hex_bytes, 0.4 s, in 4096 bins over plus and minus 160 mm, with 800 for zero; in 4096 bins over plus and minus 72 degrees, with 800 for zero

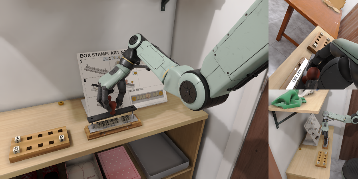R -76 401 649, -1 100 -3, -87 -2 -49, 13, tips 19 40 147, 31 75 150, 7 70 148, -14 52 68. Camera 508, 1 45 89, 100 -3 0

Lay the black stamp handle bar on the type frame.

7E57EE8257F683D848FFF8008008007FE7EB7F7800800800800800800
